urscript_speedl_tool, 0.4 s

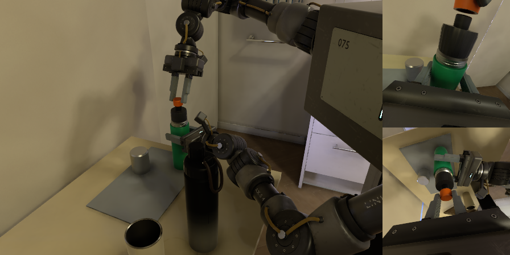R -53 331 785, -21 89 -40, 89 0 -45, 28. L -65 452 793, -72 14 68, 68 0 73, 60. Base. Camera 580, -2 48 88, 100 4 0

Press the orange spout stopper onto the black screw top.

speedl(in_tool([0.004, -0.002, 0.003, 0.00, -0.07, 0.00]), a=5) # right
rq_move(255) # right
speedl(in_tool([0.000, 0.000, 0.000, 0.00, 0.00, 0.00]), a=5) # left
rq_move(140) # left
set_base([0.000, 0.000, 0.000])
